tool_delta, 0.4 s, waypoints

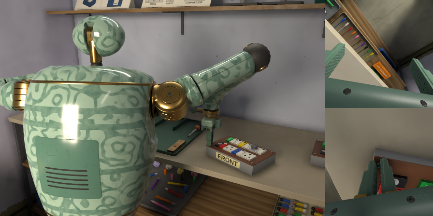R 196 536 1139, 0 100 0, 43 0 90, 8. L -498 470 1287, 0 100 -1, -98 0 -19, 110. Base. Camera 595, -1 31 95, 100 2 0

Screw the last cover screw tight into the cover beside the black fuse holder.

R499500500500500446515 L500500500 B500500500
